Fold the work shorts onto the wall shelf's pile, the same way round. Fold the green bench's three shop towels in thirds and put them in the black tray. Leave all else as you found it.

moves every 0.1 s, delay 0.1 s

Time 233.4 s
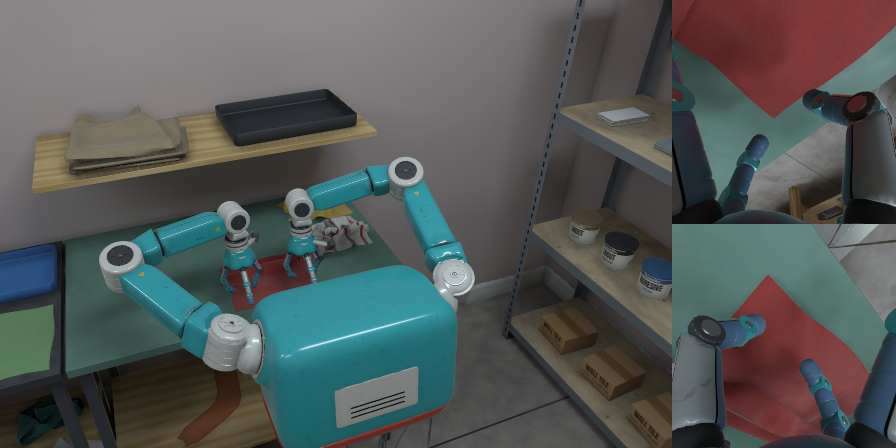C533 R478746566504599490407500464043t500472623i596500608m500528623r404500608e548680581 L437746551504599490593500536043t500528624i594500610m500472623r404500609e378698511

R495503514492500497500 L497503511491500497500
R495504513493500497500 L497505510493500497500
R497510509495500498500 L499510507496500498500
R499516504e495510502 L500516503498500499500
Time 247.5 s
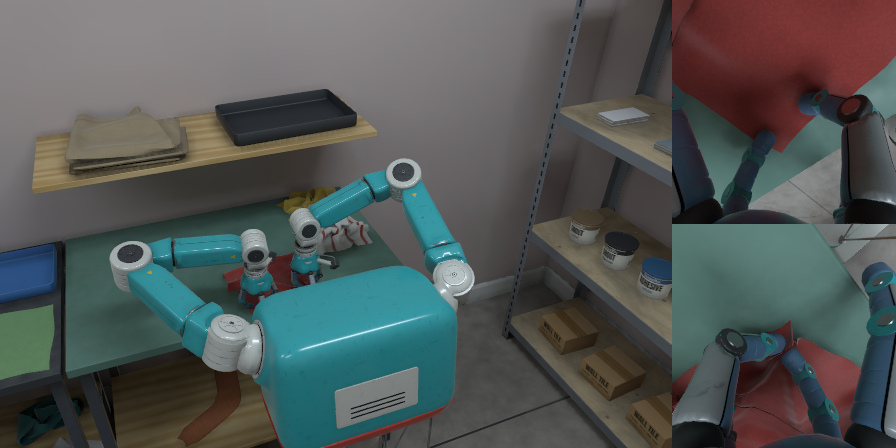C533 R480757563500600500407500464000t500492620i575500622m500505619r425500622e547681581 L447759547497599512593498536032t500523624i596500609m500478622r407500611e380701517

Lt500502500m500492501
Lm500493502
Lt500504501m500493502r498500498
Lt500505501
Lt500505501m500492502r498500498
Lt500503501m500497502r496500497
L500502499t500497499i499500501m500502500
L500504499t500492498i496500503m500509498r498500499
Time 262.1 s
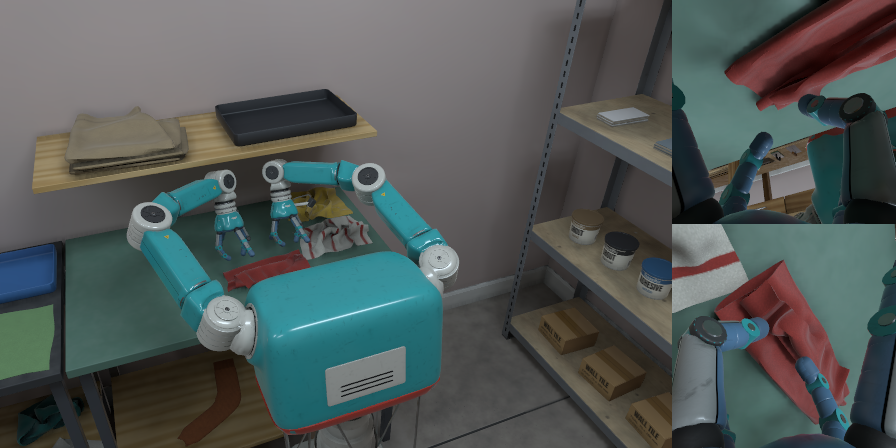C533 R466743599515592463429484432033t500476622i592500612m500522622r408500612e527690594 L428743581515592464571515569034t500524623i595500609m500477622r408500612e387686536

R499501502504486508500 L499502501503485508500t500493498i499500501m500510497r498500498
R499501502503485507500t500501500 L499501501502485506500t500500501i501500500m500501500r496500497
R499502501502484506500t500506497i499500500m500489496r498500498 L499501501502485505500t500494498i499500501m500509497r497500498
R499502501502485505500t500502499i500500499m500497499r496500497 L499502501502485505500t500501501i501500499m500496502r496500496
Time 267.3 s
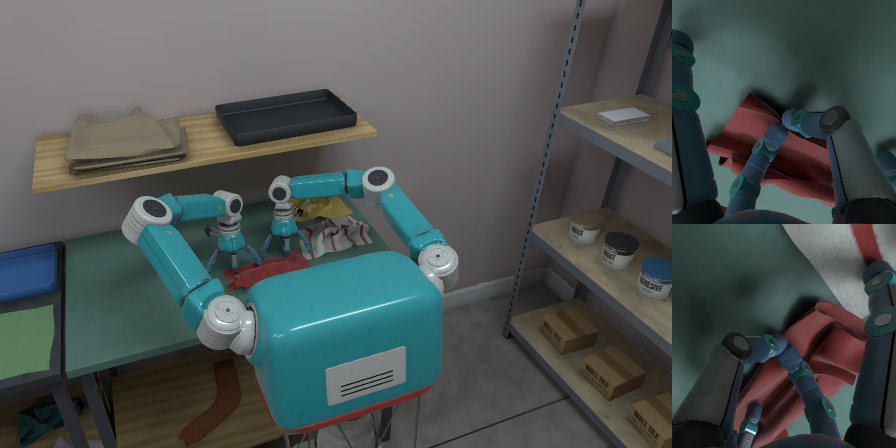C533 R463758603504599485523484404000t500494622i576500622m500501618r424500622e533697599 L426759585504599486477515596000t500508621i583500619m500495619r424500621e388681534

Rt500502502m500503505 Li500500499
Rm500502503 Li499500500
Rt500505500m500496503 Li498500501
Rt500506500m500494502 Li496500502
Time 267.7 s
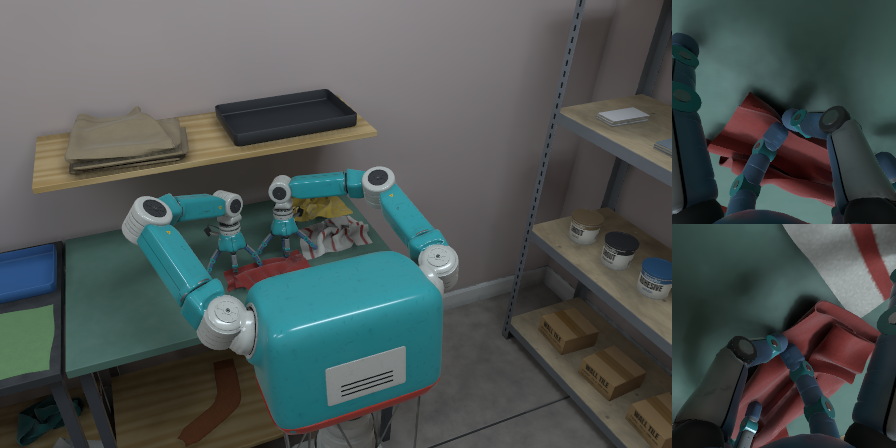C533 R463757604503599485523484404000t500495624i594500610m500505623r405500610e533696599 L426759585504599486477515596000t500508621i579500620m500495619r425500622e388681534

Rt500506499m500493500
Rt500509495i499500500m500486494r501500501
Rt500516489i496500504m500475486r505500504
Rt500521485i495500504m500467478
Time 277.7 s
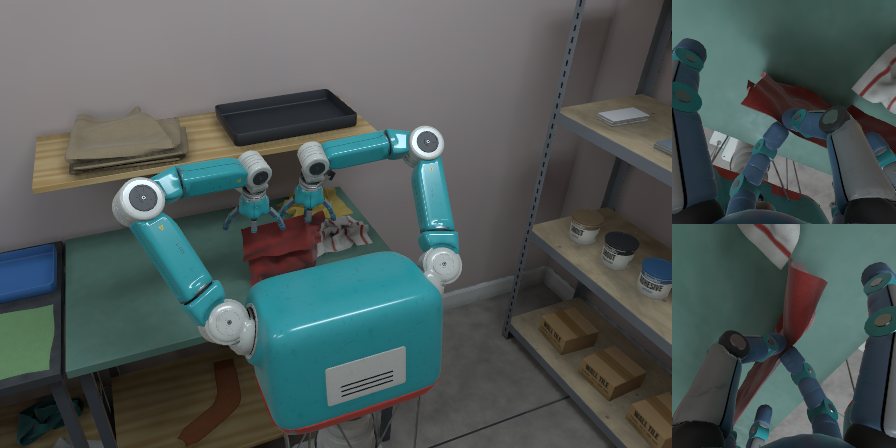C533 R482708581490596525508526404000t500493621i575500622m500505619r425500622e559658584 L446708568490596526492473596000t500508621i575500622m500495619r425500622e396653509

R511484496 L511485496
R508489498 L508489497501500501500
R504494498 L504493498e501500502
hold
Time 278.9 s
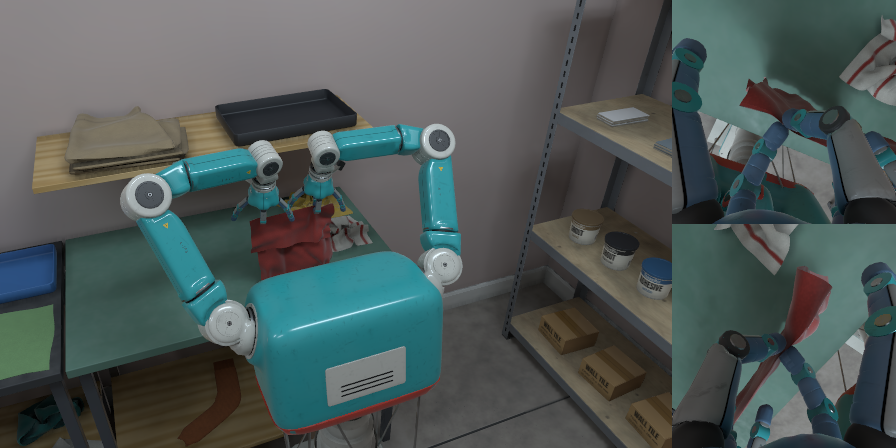C533 R487701579490596527508528404000t500493621i575500622m500504619r425500622e564655582 L452701566489596528493471596000t500508621i575500622m500496619r425500622e399650509

hold
hold
hold
hold
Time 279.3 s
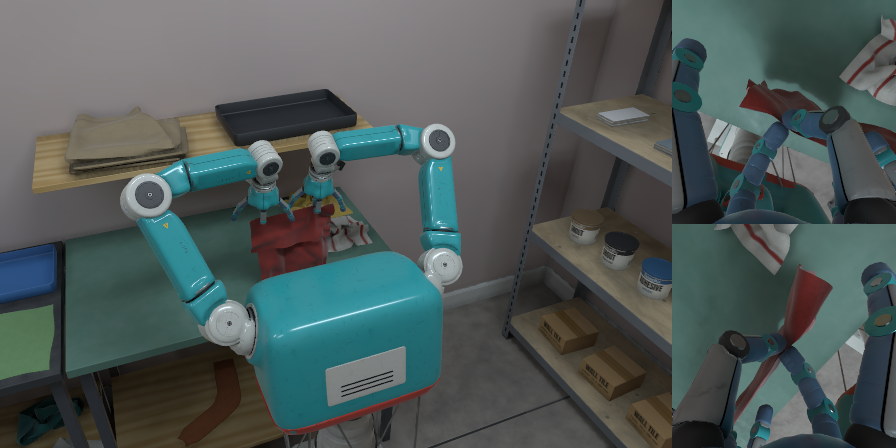C533 R487701579490596527508528404000t500493621i575500622m500504619r425500622e564655582 L452701566489596528493471596000t500508621i575500622m500496619r425500622e399650509

hold
hold
hold
hold
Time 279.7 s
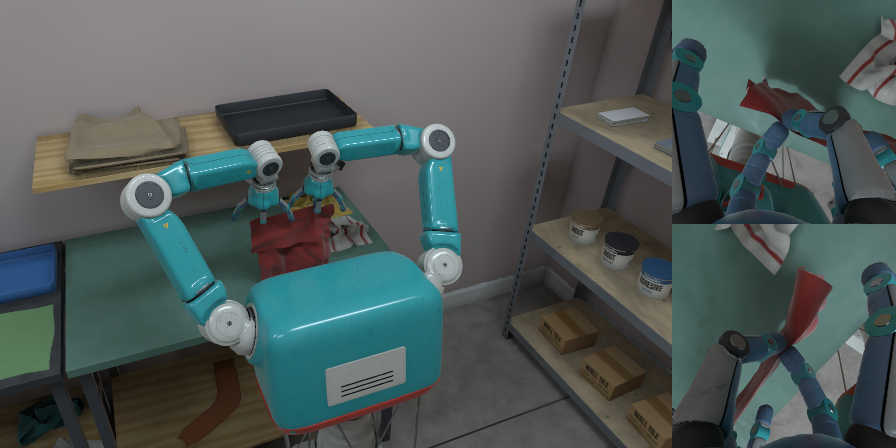C533 R487701579490596527508528404000t500493621i575500622m500504619r425500622e564655582 L452701566489596528493471596000t500508621i575500622m500496619r425500622e399650509

hold
R501498499
R501496499e501499501 L500496499e498499502
R501492499e499499505 L500492499e497498503
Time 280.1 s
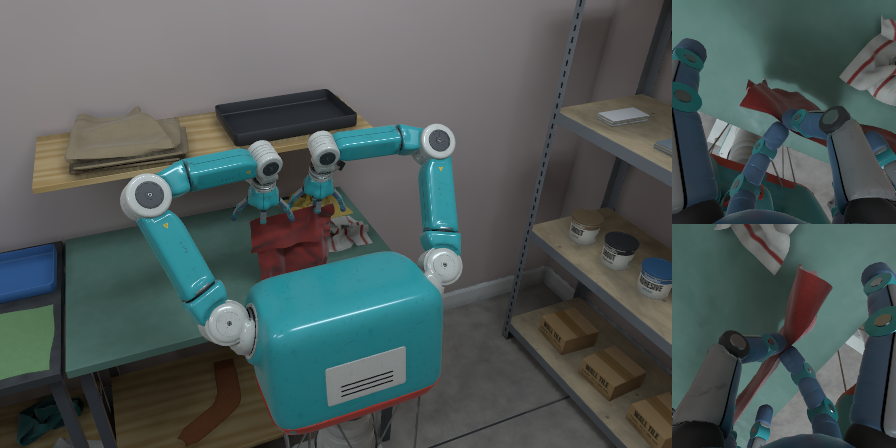C533 R487701579490596527508528404000t500493621i575500622m500505619r425500622e564655582 L452701566489596528493471596000t500508621i575500622m500496619r425500622e399650509

R501489499e498499508 L501488499e497495503
R501486500e498496507 L501486498e497491503
R500482499501500500500e498492505 L500483498e498488502
R500479499e497489504 L500480499e498486501
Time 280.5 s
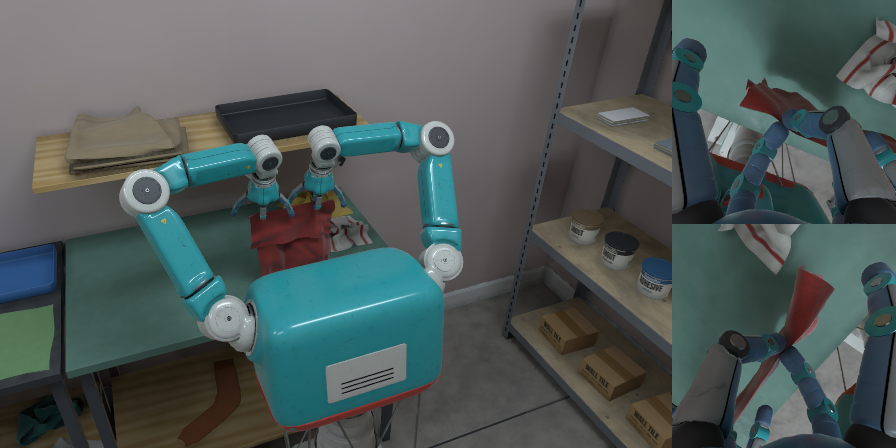C533 R487696579490596527508528404000t500493621i575500622m500505619r425500622e563653584 L452696566489595528493471596000t500508621i575500622m500496619r425500622e398646511

R501477499e498488504 L500477499t500487492e499484502
R501475499e498486503 L500474499e499483501
R501474499e498485502 L500474499e499482500
R500476499e499485502 L500476499e500482500
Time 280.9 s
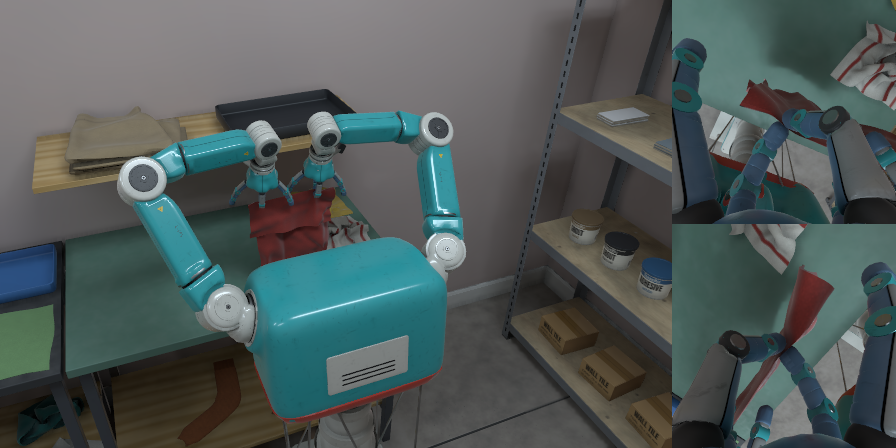C533 R487686579490596528508528404000t500493621i575500622m500504619r425500622e562647586 L452685566489595528493471596000t500508621i575500622m500495619r425500622e398639511

R500478500e499484501 L501478499e500482500
R500480499e500485501 L501480499e499483500
R501479499e500485501 L500479499e499483500
R501480499e500484501 L500479499e499482500
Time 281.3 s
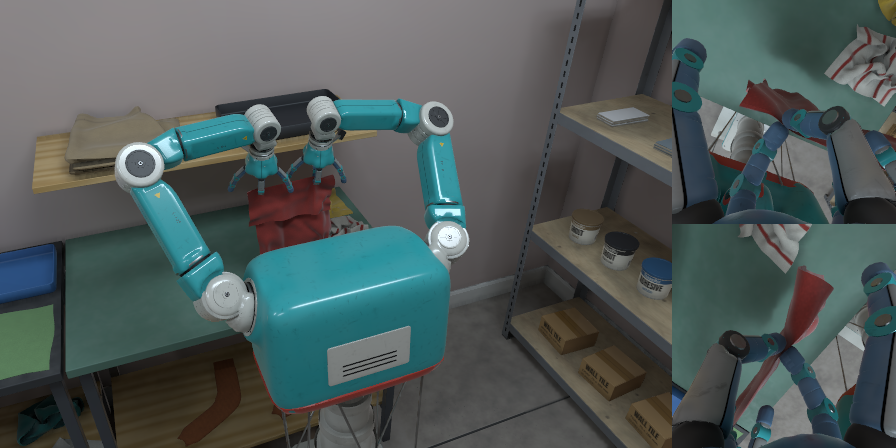C533 R487677579490596527508528404000t500493621i575500622m500504619r425500622e561640586 L452676566489595528493471596000t500508621i575500622m500495619r425500622e398631511

R500479500e500484501 L500479500e499482500
R500478500e499484501 L500478500e499482500
R500478499e500483501 L500479499e499482500
R501478499e500483501 L500478499e499481500
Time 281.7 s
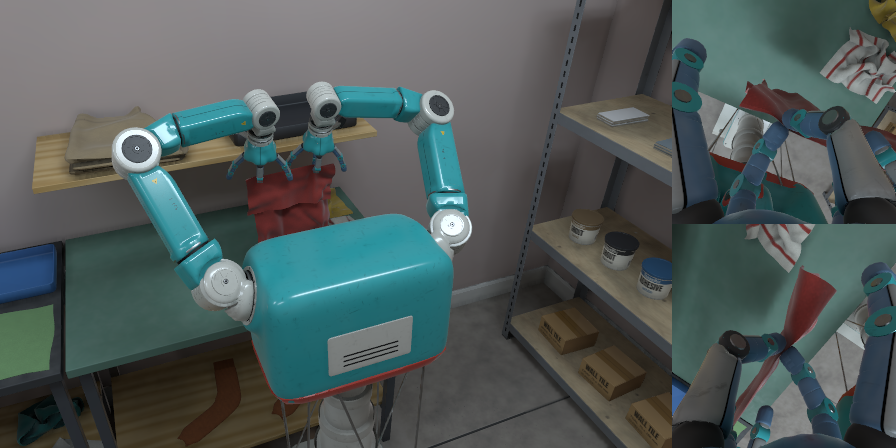C533 R487669579490596528508528404000t500493621i575500622m500504619r425500622e561635586 L452668566489596528493471596000t500508621i575500622m500495619r425500622e398625511

R501479499e500483501 L500479499e499481500
R500478499e499483501 L500477499e499481500
R500478500e499483501 L500478499e499481500
R501477500e500482501 L500477499e499481500
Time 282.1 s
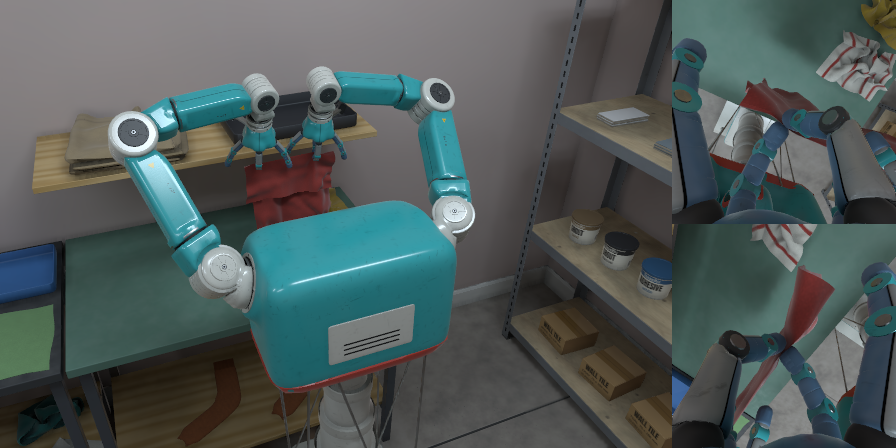C533 R487658579490596527508528404000t500493621i575500622m500504619r425500622e560625586 L452658566489595528493471596000t500508621i575500622m500495619r425500622e398615512

R501478499e500482501 L501478499e499481500
R500479499e499483501 L501479500e499481500
R500478499e499483501 L500478500e499482501
R501478499e499483501 L500478499e499482501
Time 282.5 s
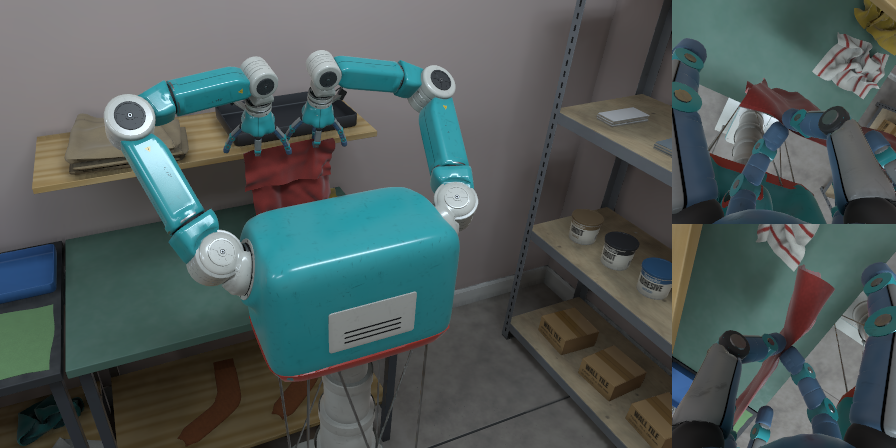C533 R487649579490596527508528404000t500493621i575500622m500504619r425500622e560617587 L452649566489595528493471596000t500508621i575500622m500495619r425500622e398606512

R501479500e500483501 L500479499e499482500
R500479500e499483501 L500479499e499482500
R500479499e499483501 L500480499e499482501
R500479499e499483501 L500479499e499482501
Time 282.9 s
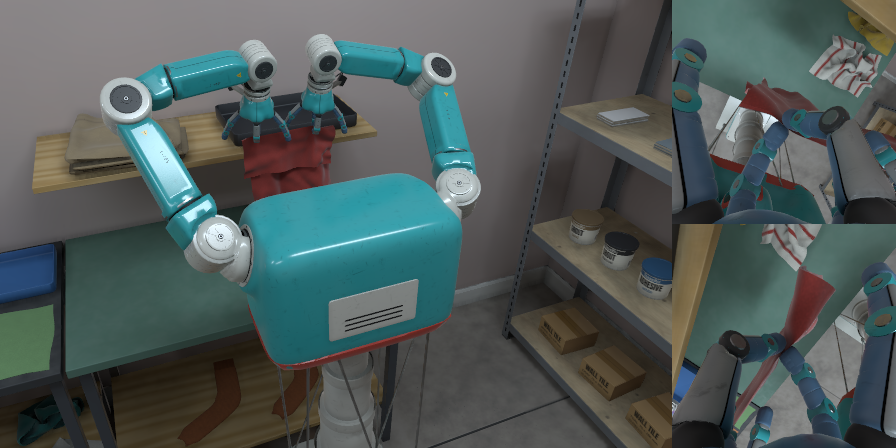C533 R487642579489596527508528404000t500493621i575500622m500504619r425500622e559612587 L452641566489595528493471596000t500508621i575500622m500495619r425500622e398600512

R501479499e499484502 L500479499e499482501
R501478499e499483502 L501478499e499482501
R501478499e499483501 L501478499e499482501
R500480500e499484502 L500480499e498483501
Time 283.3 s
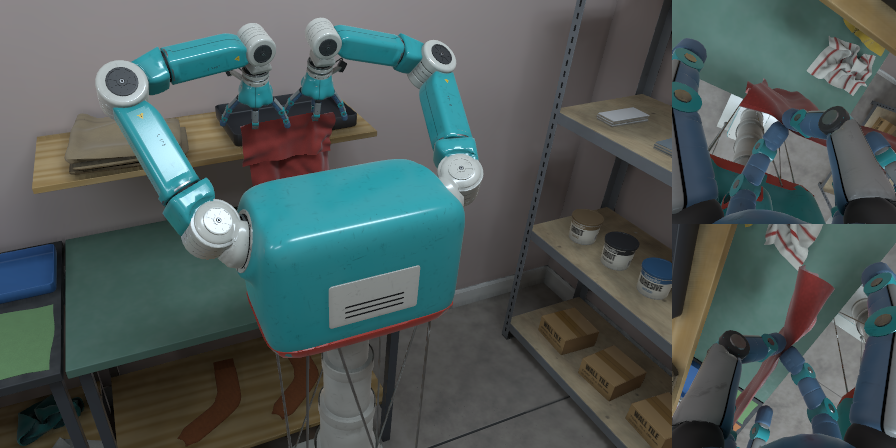C533 R487632579490596527508528404000t500493621i575500622m500504619r425500622e559602587 L452631566489595528493471596000t500508621i575500622m500495619r425500622e398590513

R500479500e499483502 L500479500e498482501
R500477499e499482501 L500477500e499481501
R501478499e499483502 L500478499e498482501
R501478499e499483502 L500478498e498483502
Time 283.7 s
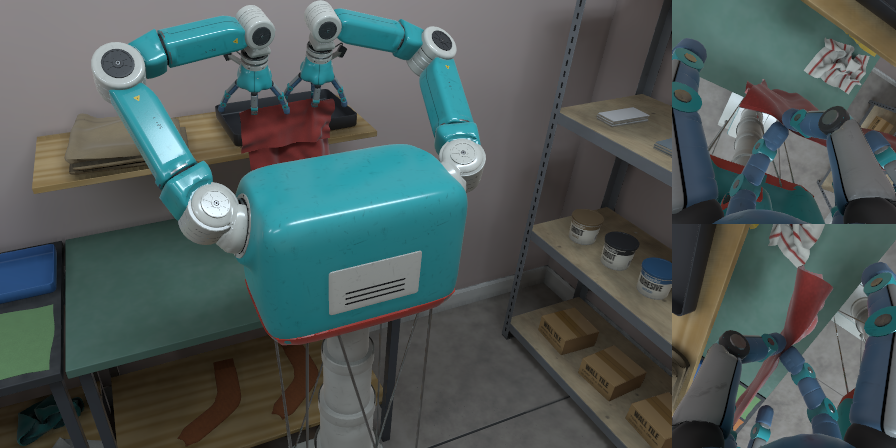C533 R487623580489596527508528404000t500493621i575500622m500504619r425500622e558595588 L452623567489595528493471596000t500508621i575500622m500495619r425500622e398582514

R500479499e498483502 L500479499e498483502
R500479499e498484502 L500479499e498482502
R501478499e498484502 L500478499e498482502
R501478499e498484502 L501478499e498483502
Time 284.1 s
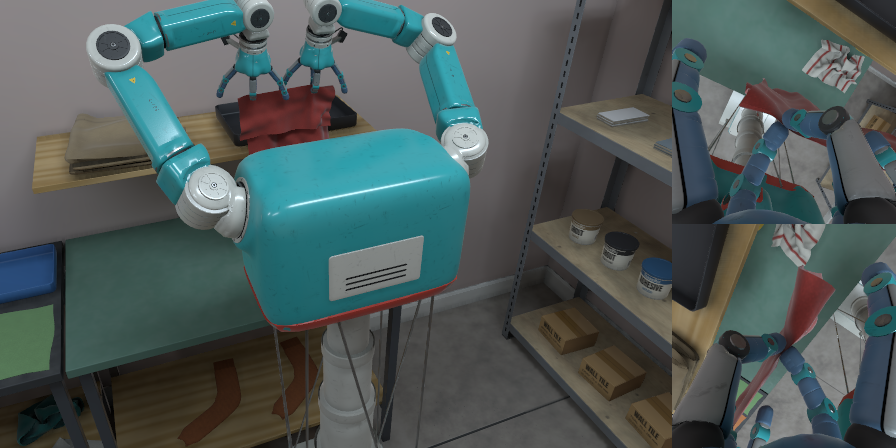C533 R487615580489596527507528404000t500493621i575500622m500504619r425500622e557589589 L452615566489595528493471596000t500508621i575500622m500495619r425500622e397576515

R501481499e498486503 L500481499e498484503
R500484499e499487504 L500484499e497485503
R500488499e499490503 L500487499e497488503
R501491499e498495502 L500491499e498494503
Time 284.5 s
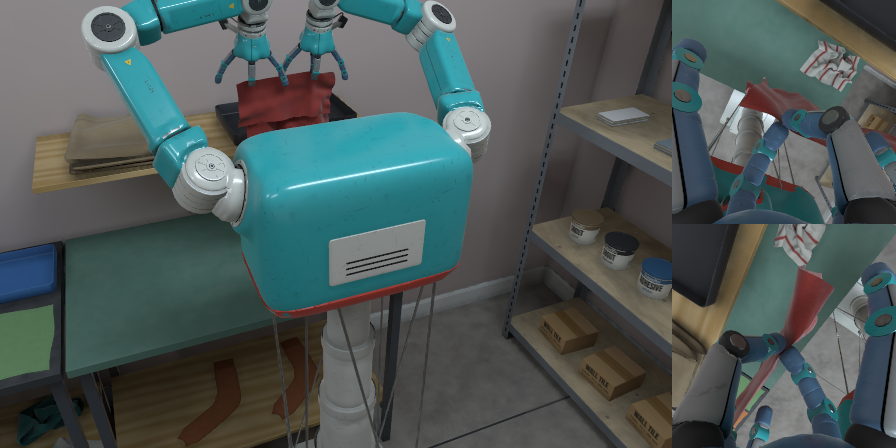C533 R487607580489596527508528404000t500493621i575500622m500504619r425500622e556581590 L452606567489595528493471595000t500508621i575500622m500495619r425500622e396568516

R501494499e498500502 L500494499e499499503
Re498502501
L501498499
hold
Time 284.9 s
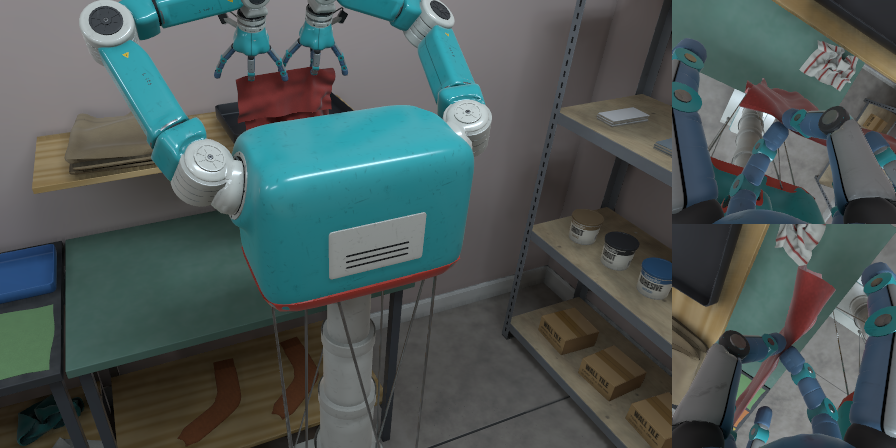C533 R487605580489596527508528404000t500493621i575500622m500504619r425500622e555582591 L452605567489595528493471596000t500508621i575500622m500495619r425500622e396568517

hold
hold
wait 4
B500500498
B501500488
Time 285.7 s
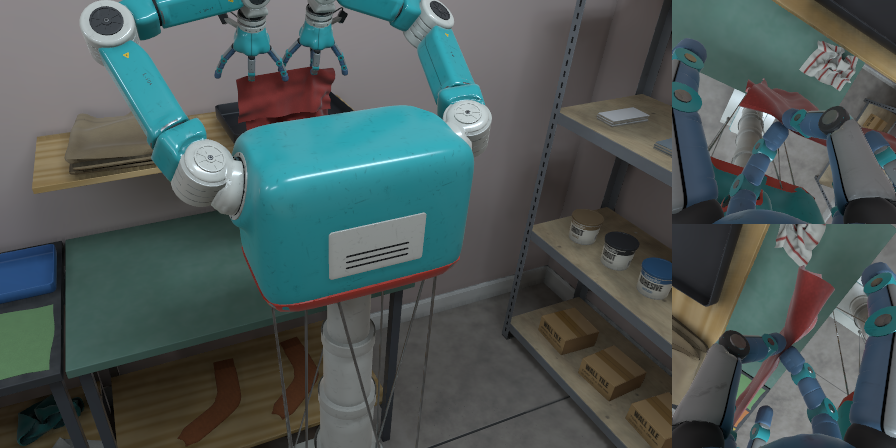C533 R487605580489596527508528404000t500493621i575500622m500504619r425500622e555582591 L452605567489595528493471596000t500508621i575500622m500495619r425500622e396568517

B503500471
R502498500 B504499457
B504498456
L501499501 B504497468
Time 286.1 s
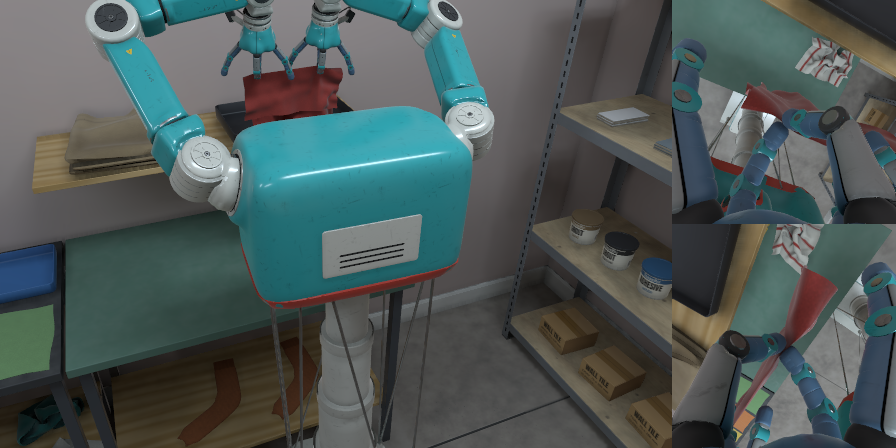C533 R493605581492596528501528404000t500493621i575500622m500504619r425500622e562582588 L456605571491595529500471596000t500508621i575500622m500495619r425500622e397568526

hold
R498499498 L498498498500500499500
hold
hold
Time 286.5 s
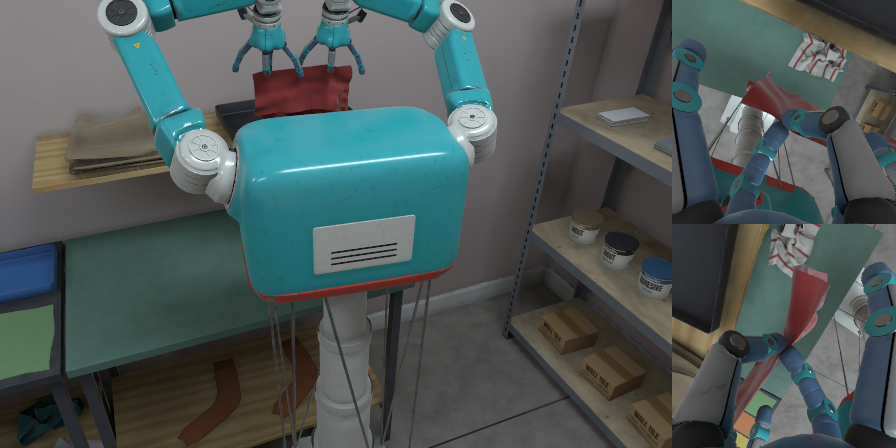C533 R497605584493596528495528404000t500493621i575500622m500504619r425500622e566582585 L460605575493596529505472596000t500508621i575500622m500495619r425500622e399568533

hold
hold
hold
hold
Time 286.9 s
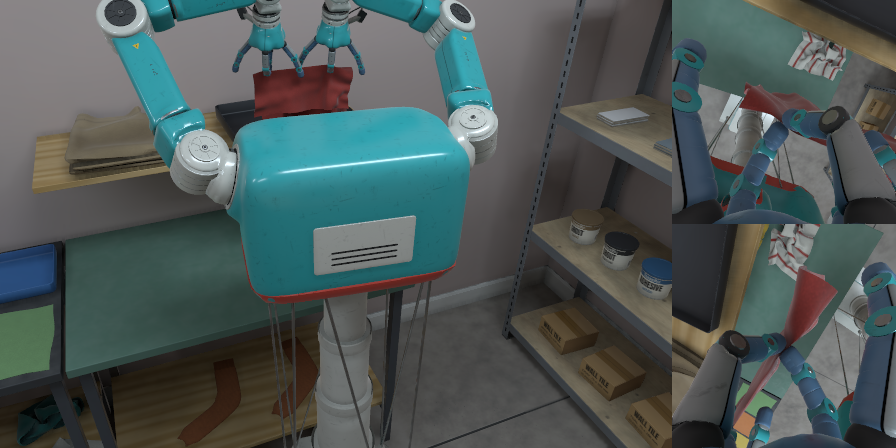C533 R497605583493596528495528404000t500493621i575500622m500504619r425500622e566582585 L461605575494596529505472596000t500508621i575500622m500495619r425500622e399568533

hold
hold
B500500500
hold
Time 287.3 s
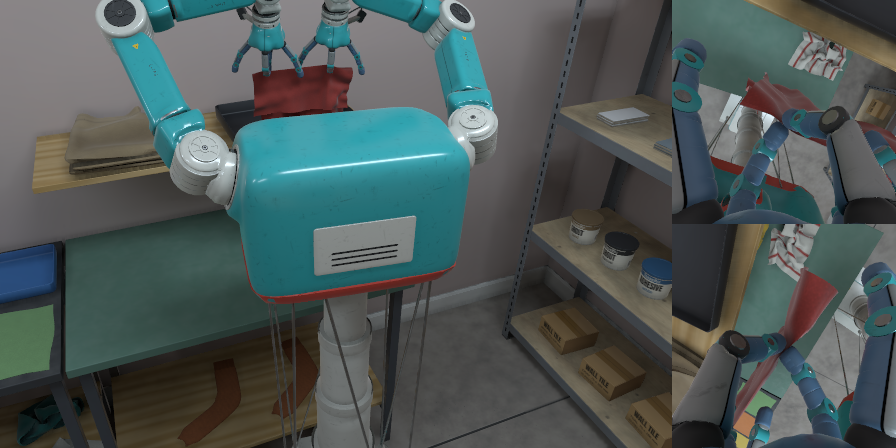C533 R497605583493596528495528404000t500493621i575500622m500504619r425500622e566582585 L460605574494596529505471596000t500508621i575500622m500495619r425500622e399568533

hold
hold
hold
R499499504501500500500 L499499504501500500500
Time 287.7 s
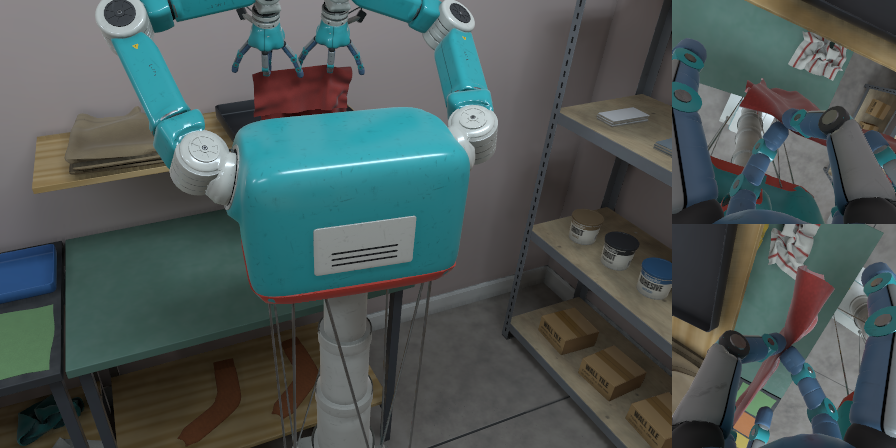C533 R497605583493596528495528404000t500493621i575500622m500504619r425500622e566582585 L460605574494596529505472596000t500508621i575500622m500495619r425500622e399568533

R498498510502499501500e504496498 L498498509502499501500
R497498516503499501500e507492496 L498498515503499501500
R497498521504499501500e508490495 L498498519504499501500
R496498528505498502500e508489494 L496498525505498501500
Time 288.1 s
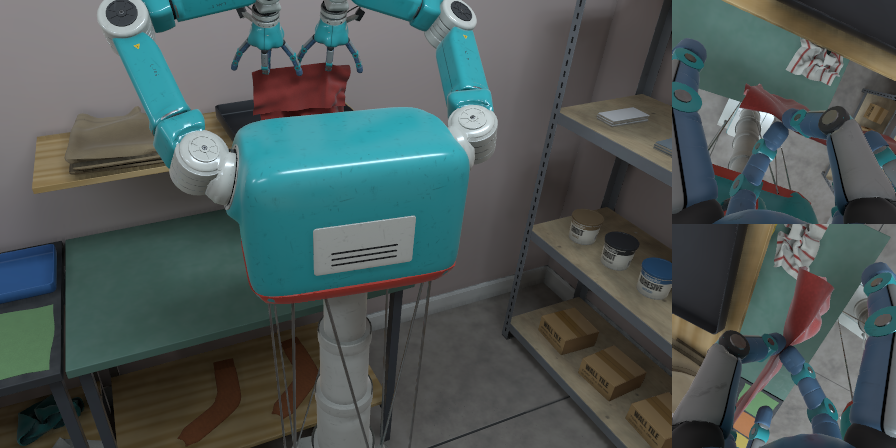C533 R496605587492595531496531405000t500493621i575500622m500504619r425500622e567580584 L460605579492595531504469595000t500508621i575500622m500495619r425500622e399568534

R494497533506498502500e507490494 L494498530505497502500
R494497536506498502500e503496498 L494498533506498502500
R494497536506498502500e500503502 L495498533507498502500
R494498536506498502500e498506503 L495498532507498502500
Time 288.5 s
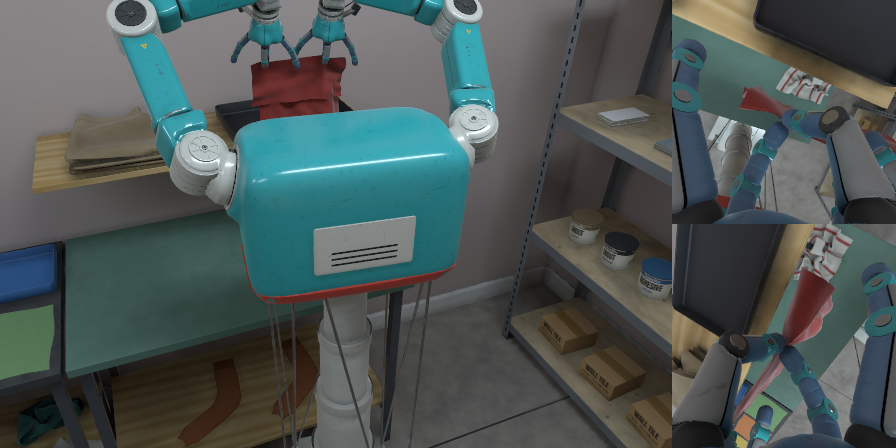C533 R494604601489592538498538407000t500493621i575500622m500504619r425500622e569576582 L457604592489592538502462593000t500508621i575500622m500495619r425500622e402570537

R493498536507497502500 L494497532506497502500
R493498535507497502500 L494497532506497502500
R494497535507498502500 L495498533507498502500
R494497536507498503500 L495498533507498502500
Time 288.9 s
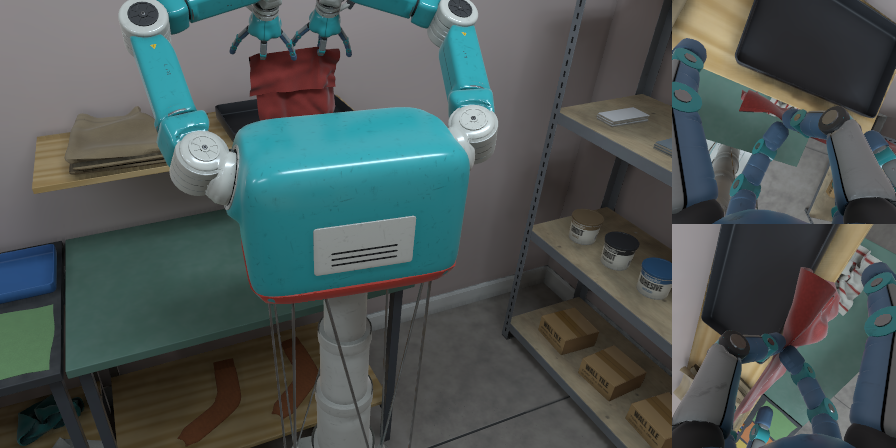C533 R491604618485588546500546411000t500492621i575500622m500504619r425500622e568579584 L455604607485588545500454589000t500508621i575500622m500495619r425500622e406571541

R494498536507498503500 L495498532506498502500
R494498536507498502500 L495498532507498502500
R493498535507498502500 L494499532507498502500
R492502534507498502500 L492501532507498502500
